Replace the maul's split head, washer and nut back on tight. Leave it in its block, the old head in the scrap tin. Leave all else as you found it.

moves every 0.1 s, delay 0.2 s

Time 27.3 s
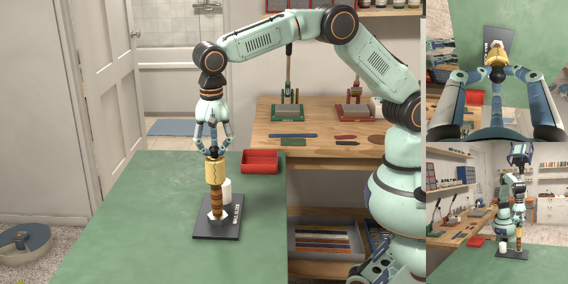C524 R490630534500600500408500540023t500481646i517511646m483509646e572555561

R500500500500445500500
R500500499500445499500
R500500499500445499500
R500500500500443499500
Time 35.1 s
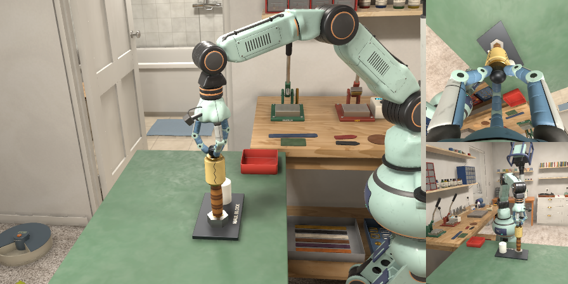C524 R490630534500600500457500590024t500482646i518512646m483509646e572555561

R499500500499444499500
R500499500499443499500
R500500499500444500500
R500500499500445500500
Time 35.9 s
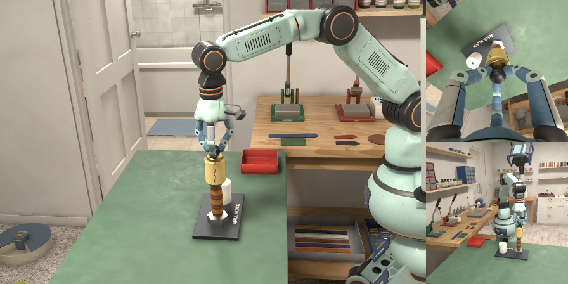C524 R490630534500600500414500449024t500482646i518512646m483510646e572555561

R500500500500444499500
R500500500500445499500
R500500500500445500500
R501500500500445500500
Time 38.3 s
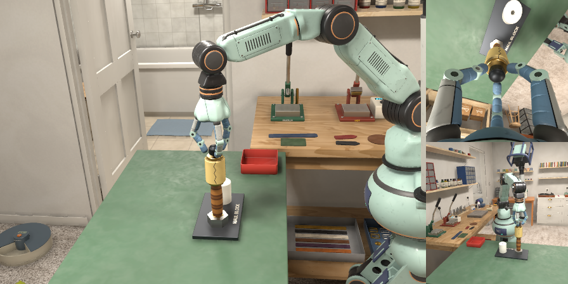C524 R490630534500600500595500468042t500471646i526515647m476514646e572555561

R500500500500555500500t500501500i499500500
R499500500500555500500
R500500500500555501500
R500500500500556501500
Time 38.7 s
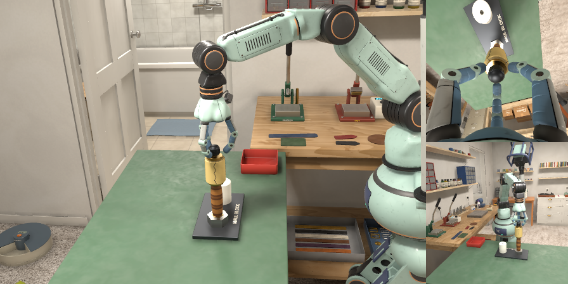C524 R490630534500600500543500410044t500470646i526515647m475515646e572555561

R500500500500555500500
R500500500500554500500
R500500500500554500500
R500500500500555500500
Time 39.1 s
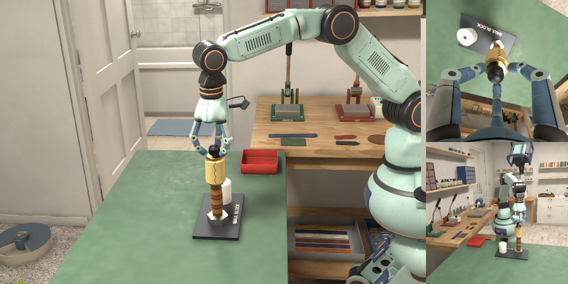C524 R490630534500600500462500407044t500470646i526515647m474515646e572555561

R500500500500555500500
R500500500500554501500
R500500500500554501500
R500500500500554500500
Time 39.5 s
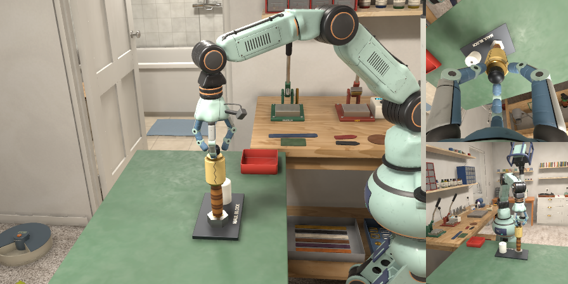C524 R490630534500600500407500464044t500470646i526515647m474515646e572555561

R500500500500554500500
R500500500500555500500
R500500500500555501500
R500500500501555501500
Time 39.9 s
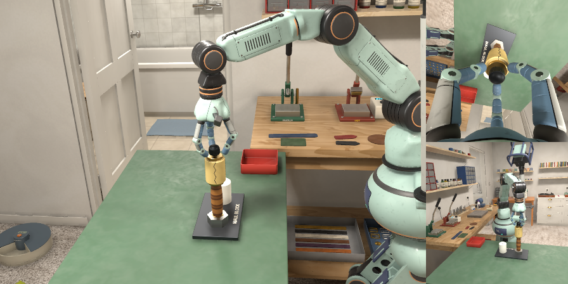C524 R490630534500600500410500543044t500470646i526515647m474515646e572555561

R500500500500555500500
R500500500500555500500
R500500500500554501500
R500500500500554501500
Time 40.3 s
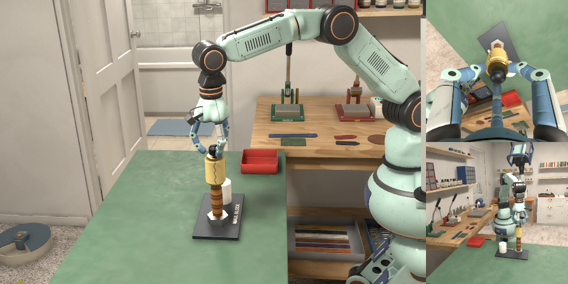C524 R490630534500600500471500596044t500470646i526515647m474515646e572555561

R500500500500555500500
R500500500500555500500
R500500500501555501500
R500500500501547501500
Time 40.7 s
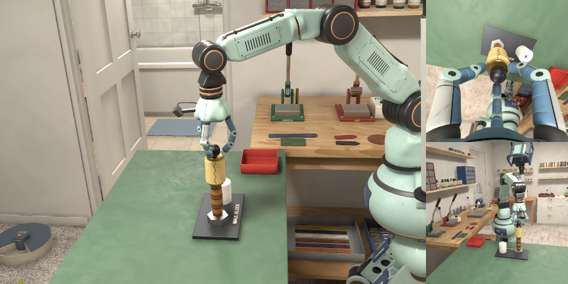C524 R490630534500600500549500587044t500470646i526515647m474515646e572555561

R500500500500526500500
R500500500500508500500
R500500500500501500500
hold
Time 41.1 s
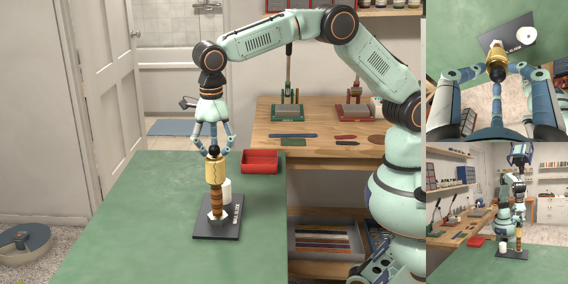C524 R490630534500600500586500550044t500470646i526515647m474515646e572555561

Rt500505500i495497499m504498500
hold
Ri495497500
Rt500505500i496497500m504498500
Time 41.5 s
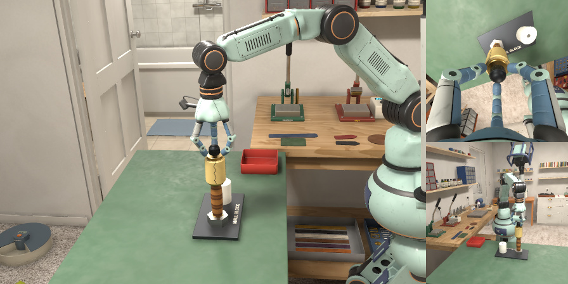C524 R490630534500600500587500550040t500472646i524514647m476514646e572555561

Rt500505500i497498500m503498500
Ri496497500m503498500
Rt500505500i501500500m504498500
Rt500500501i501500500
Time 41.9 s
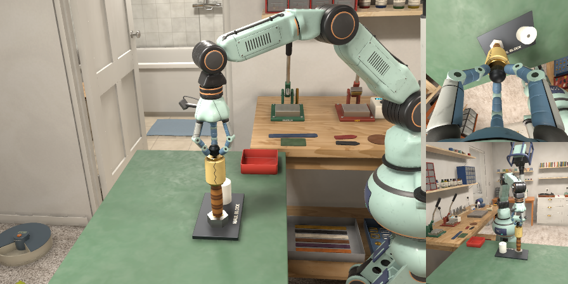C524 R490630534500600500586500550029t500478646i520512647m480512646e572555561

Rt500499500m504498501
Rt500504499i494497498m503498499
Rt500513494i484491493m513492493
Rt500520490i475486486m521487485
R500500500500491500500t500517491i478487487m520488487
R500499500500470500500t500515493i481489490m517490490
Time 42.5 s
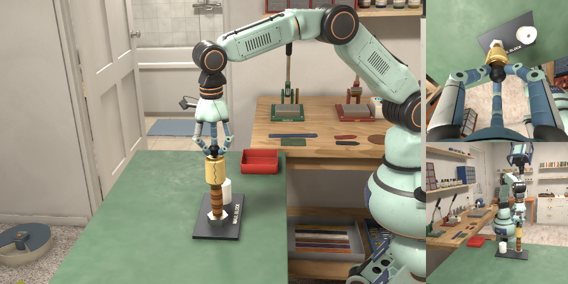C524 R490630534500600500586500550025t500480647i520511647m483510647e572555561

R500499500500452500500
R500499500500446499500t500515493i481487489m519490489
R500499500500445499500t500517491i479485487m522489487
R500499500499445500500t500519490i476484485m524488485
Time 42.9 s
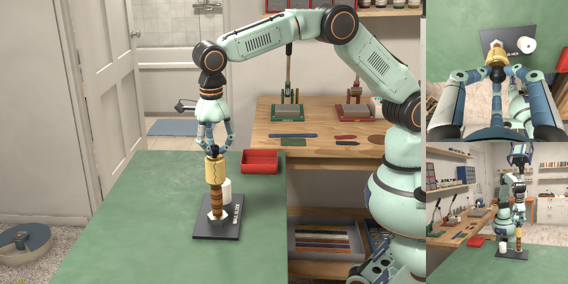C524 R490630534500600500560500580023t500481646i518512646m483509646e572555561

R500499500499444500500t500520490i475483484m525487484
R500499500500444499500
R500499500500444499500
R500499499500444500500
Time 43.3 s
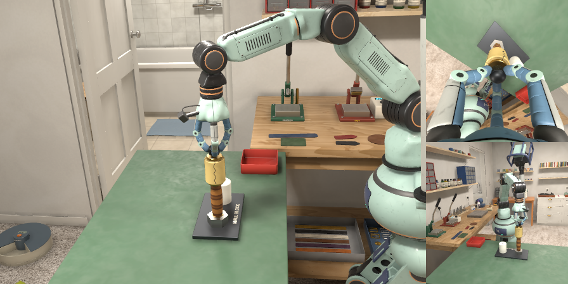C524 R490630534500600500482500598023t500481646i518511646m483509646e572555562

R500498500500445500500
R500498500500445499500
R500499500500445499500
R500498500500444500500
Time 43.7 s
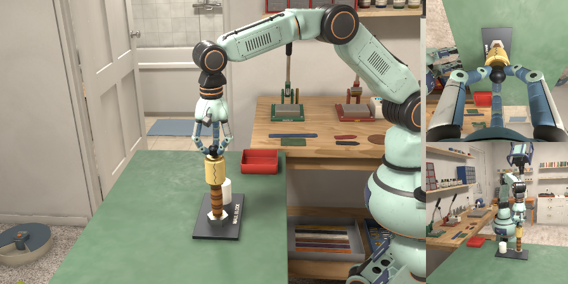C524 R490630534500600500415500553023t500481646i517511646m483509646e572555561

R500498500500443500500t500520489i476483484m526489484
R500498499500444499500
R500498499500445499500
R501498500500444499500
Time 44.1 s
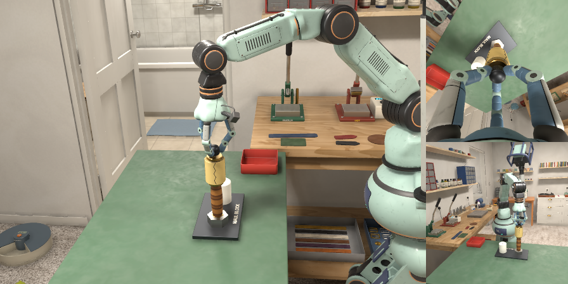C524 R490630534500600500404500473023t500481646i517511646m483509646e572555561

R501498500500444500500
R501498500500444500500
R500498500500444499500
R500500500500444499500
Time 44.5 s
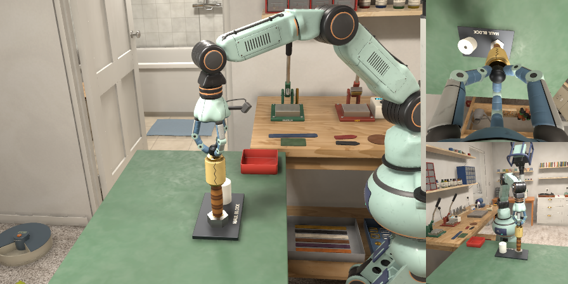C524 R490629534500600500454500411023t500481646i518511646m484509646e572555561

R500499500500452499500
R501495500500475500500
R501492500500492500500
R500491500t499516492i480486488m520491489
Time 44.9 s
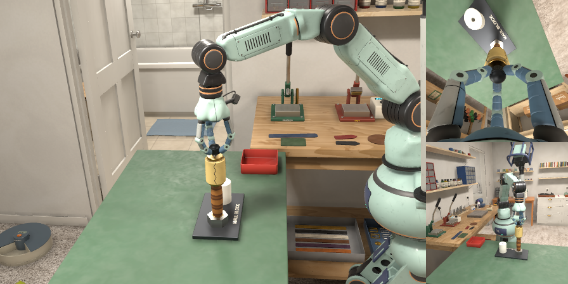C524 R490629534500600500531500405023t500481646i518511646m484510646e572555561

R499492500t499515493i481487489m519491490
R500495500t499517492i479485487m521490488
Rt499519490i476484484m524488485
Rt499520489i475483483m525488484
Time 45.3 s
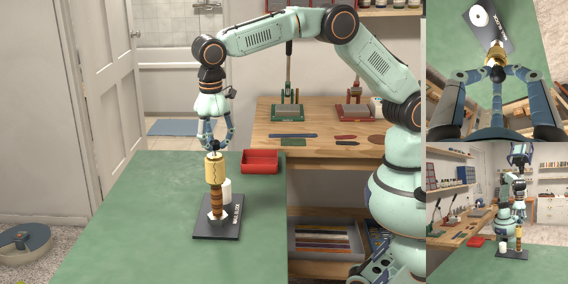C524 R490625534500600500538500407023t500481646i518511646m484510646e572555561

Rt499520489
Rt499520489m524488485
hold
hold
R499494489500502500500
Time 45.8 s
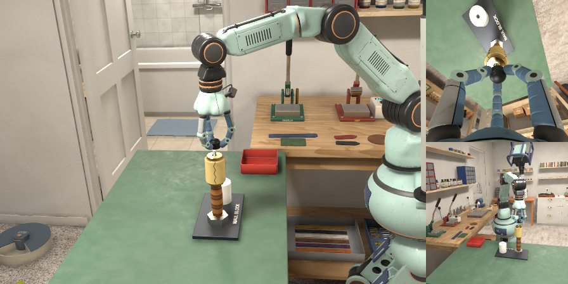C524 R490625534500600500538500407023t500482646i518511646m484510646e572555561

R497489477500504500500
R495493462500508500500
R494503452500511500500
R494515449500512501500
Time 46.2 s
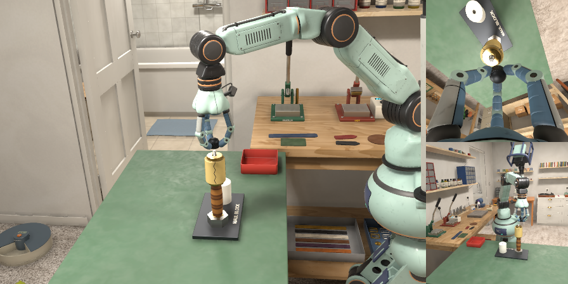C524 R489622528500600500534500406023t500482646i518511646m484510646e571556559

R495526453500513501500
R496537464499513500500t499520490i474484483
R496547474499513500500
R497552486500512501500
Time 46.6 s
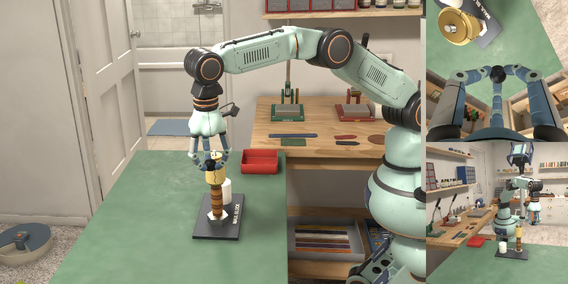C524 R487630507500600501515501401023t500482646i518511646m484510646e565567547

R499554493500512501500
R500556497499510500500
R500554499499507500500
R500556500500504500500
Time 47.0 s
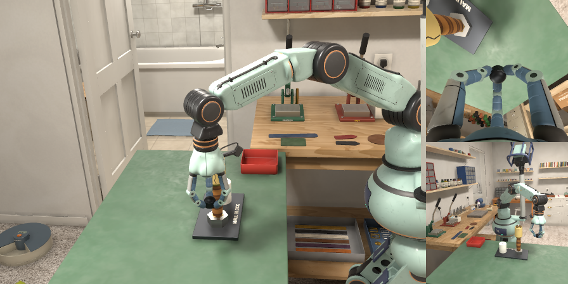C524 R486653501500600501497501400023t500482646i518511646m484510646e562575542

R500554501
R500551501
R500543500
R500530500
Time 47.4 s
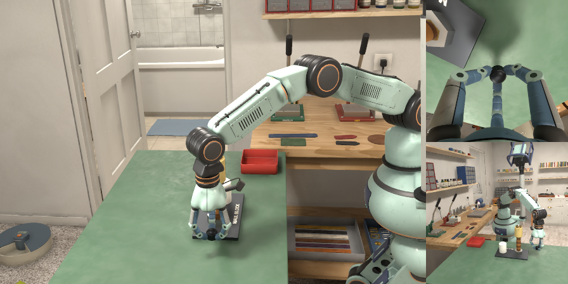C524 R486677501501600500492500400023t500482646i518511646m484510646e558583541

R500518500
R500507500
R500502500
hold
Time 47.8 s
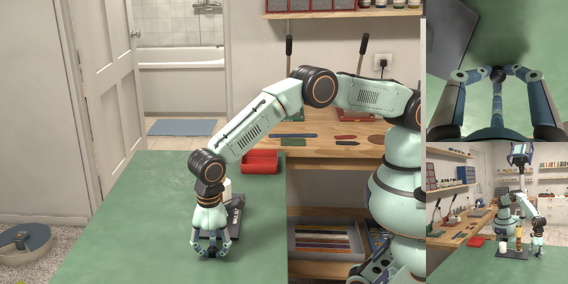C524 R486689501500600500492500400023t500482646i518511646m484510646e555590540

hold
Rt499510496i486491493m513494494
R500499500t500501500i499500500m501500500
Rt500498500i502501500m498501500
R500499500t500496500i503502500m497502500
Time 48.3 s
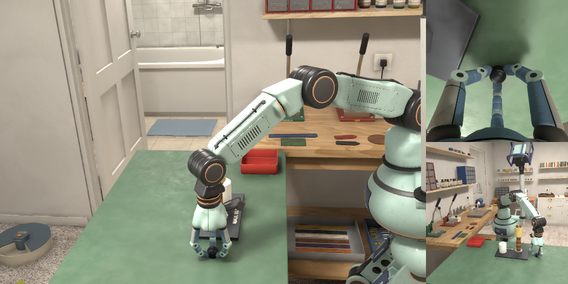C524 R486689501500600500492500400023t500481646i518511646m484510646e555590540

Rt500489500i509504500m491505500
R500496500t500480500i517509500m483510500
R500482500t500484500i513507500m486508500
R501467500
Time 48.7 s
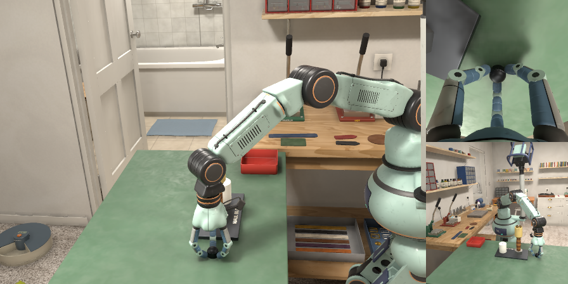C524 R486689501500600500492500400032t500476647i522513647m480512646e555590540

R501455500500501500500t500498500i502501500
R500449500500502500500
R499446500500503500500
R500446500500504500500
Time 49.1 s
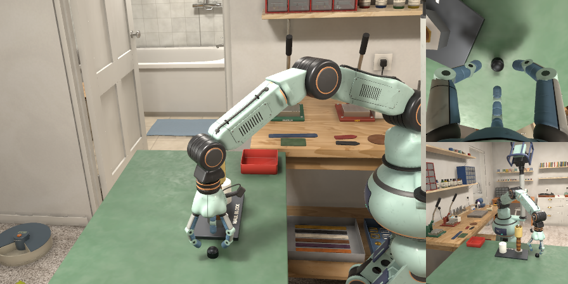C524 R487676501500600500492500400063t500460647i534520647m467520646e558583541

R500447501500504500500
R500446502500504500500
R501448507500504499500
R502449513500504499500
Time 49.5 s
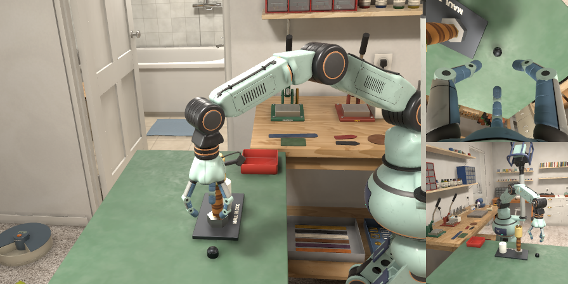C524 R486653501499600500487500401063t500461647i534520647m466520646e562575543

R503453523500504500500
R504459532500504500500
R505471542500504499500
R505482548501503499500
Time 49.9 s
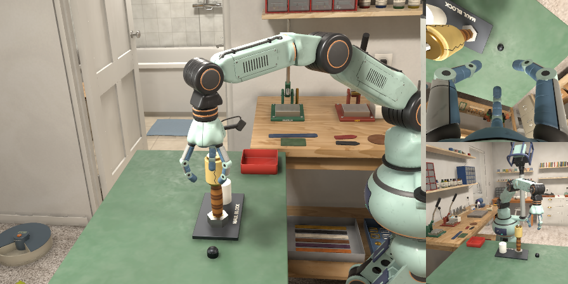C524 R487631507500600500481500402063t500461647i534520647m466520646e565568546

R505493548501503500500
R505501542500503500500
R504508528
R502511514
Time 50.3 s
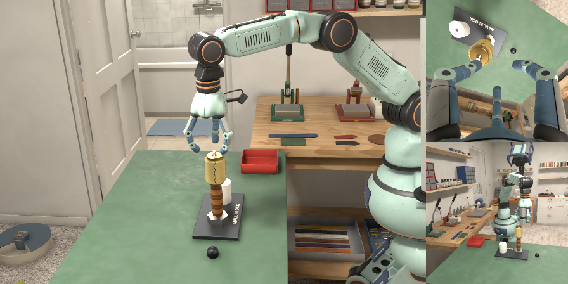C524 R489622526500600500476500403063t500461647i534520647m466520646e571557557

R500508504
hold
hold
R500500500
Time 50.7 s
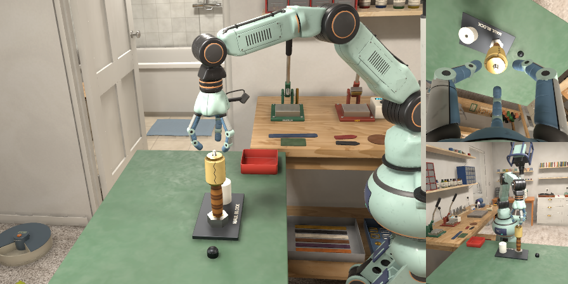C524 R490626534500600500474500403063t500461647i534520647m466520646e573554562

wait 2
R500508500t500505500i495497500m503497501
R500515500
R500517501t500505500m504497500
R500514501t500505500i495497500m505497500
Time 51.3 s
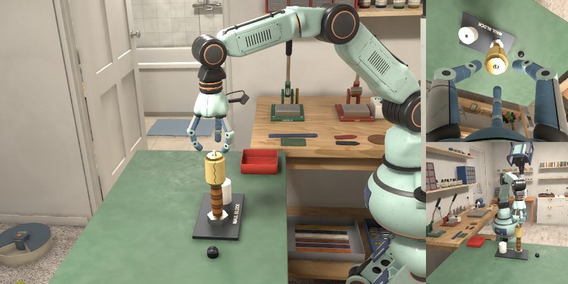C524 R490627534500600500474500403062t500461647i534519647m467520646e572555561

R500507500t500505500i495497500m505497500
Rt500505500i495497500m505498500
Rt500505500i495497500m505498500
R500500500t500505500i495497500m505497500
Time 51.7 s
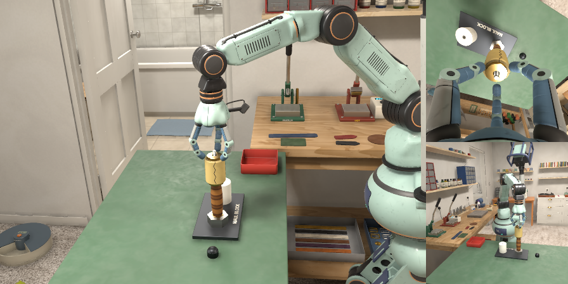C524 R490633534500600500474500403048t500468647i528516647m472516647e572555562

Rt500505500i495497500m505497500
Rt500501500i498499500m501499500
Rt500506498i492495497m508495497
hold
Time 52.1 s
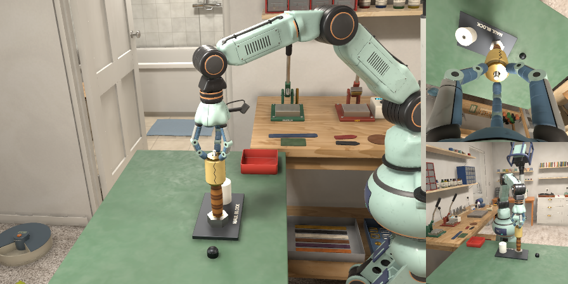C524 R490632534500600500474500403038t500473647i523513647m476514647e572555562

Rt500508497i491495496m509495496
hold
hold
Rt500504499i493497498m507497498
Rt500505499i492496497m508496497
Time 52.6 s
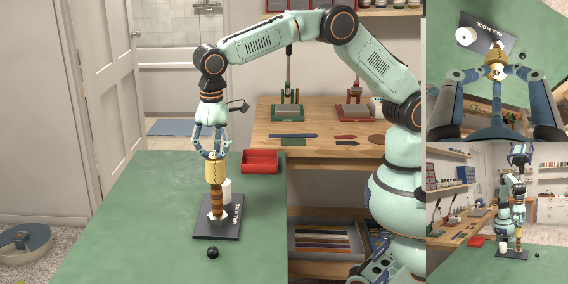C524 R490632534500600500474500403029t500478645i519511646m480511645e572555562

Rt500505498i491495496m509495496
R500501500t500506498i490494496m510494496
R500490500t500507497i489494495m511494495
R502478499500499500500t500508497i488493495m512493495
R513472490500497500500t500509496i486494494m512492494
R525475480500496500500t500510496i486493493m513491494
R534488472500495500500t500511495i485493492m514491492
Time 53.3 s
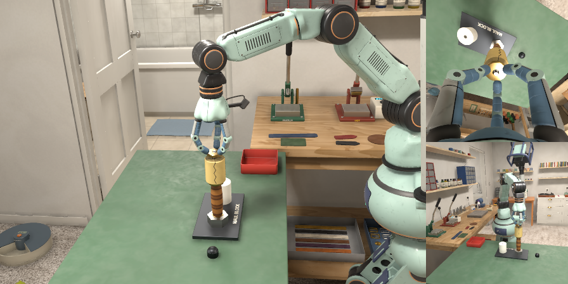C524 R490628534500600500475500403028t500478646i519509646m481512645e573554562

R538503469500495500500t500512495i484492492m515490492
R536519470500496499500t500513494i483492491m516490491
R532530474500496499500t500514494i482491490m517489491
R524540481500495500500i481491489m518489489
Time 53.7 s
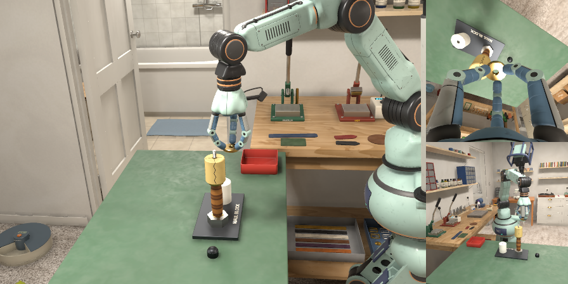C524 R504622523499600500481500402028t500478646i519509646m481512646e582547560

R517547487500495500500t500515493i480490489m519488489
R509552492500495499500t500516492i479490487m520487488
R504554496500496499500t500517492i478489487m521487487
R501554499499497500500t500518491i477489486m522486486
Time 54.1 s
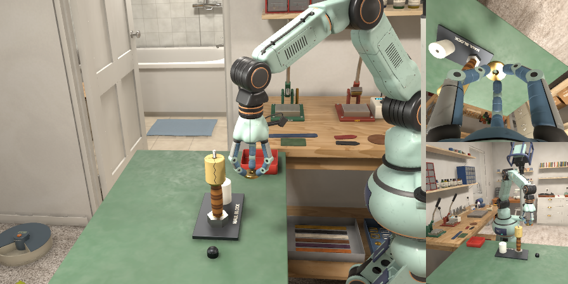C524 R515639514500600500488500401028t500478646i519509646m481512646e585546556

R500552500499497500500i476488485m523486486
R501553501t500519490i475487484m524485485
R500552500t500520490i474487484m525485484
R500548500t500521489i473486482m526484483
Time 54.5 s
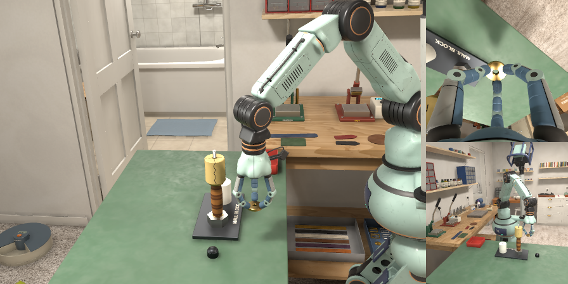C524 R516663513501600500493500400028t500478646i519509646m481512646e577553552

R500541500500500501500
R500528500t500522488i471485481m527483481
R500517500
R500507500
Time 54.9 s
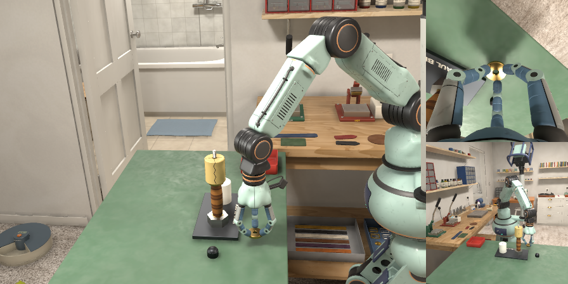C524 R516683513500600500494500400028t500478646i519509646m481512646e570562548

hold
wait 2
Rt500511494i482492489m517489490
Rt500489500i506505499m494502499
R500499500t500473501i523515501m477512501
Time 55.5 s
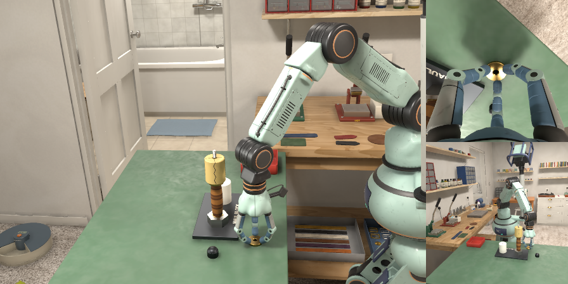C524 R516688513500600500494500400028t500478645i519509646m481512646e568564547

Rt500470501i527518501m473515501
R500496500t500479501m478513501
R500483500t500492500i510506500m490506500
R500468500t500499500
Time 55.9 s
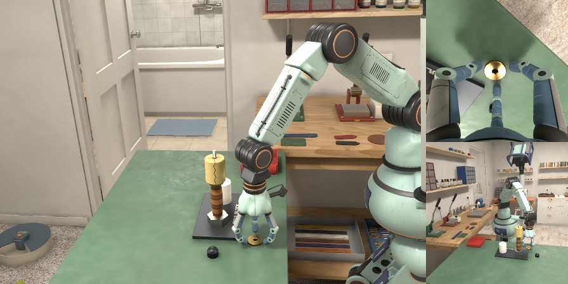C524 R516687513500600500494500400066t500456646i534520647m466520647e568564547

R501455501499501501500
R501449501499503503500
R501447500499503505500
R500447500498503505500
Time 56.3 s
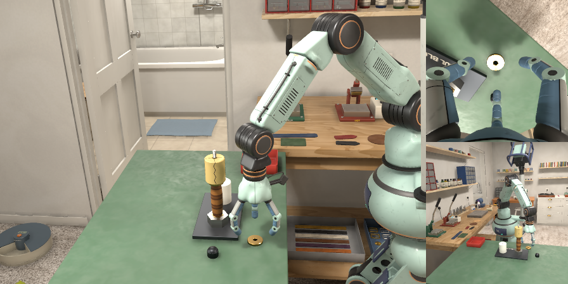C524 R516675514499600499493499400086t500449646i545526647m456526647e573557550

R500448500498504505500
R498447501498505505500
R495448504498504505500
R491449508498504506500
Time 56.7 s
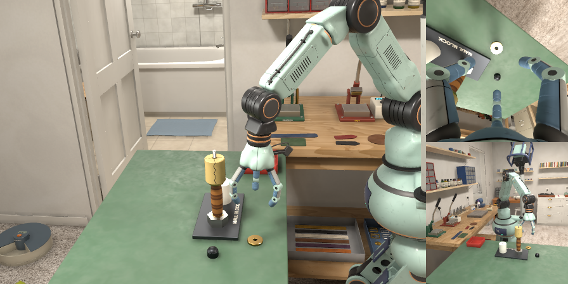C524 R516652514491600497488496401086t500449646i545526647m456526647e585546556

R484454514498504506500
R476461520498504505500
R468472526498504505500
R463483529498504506500
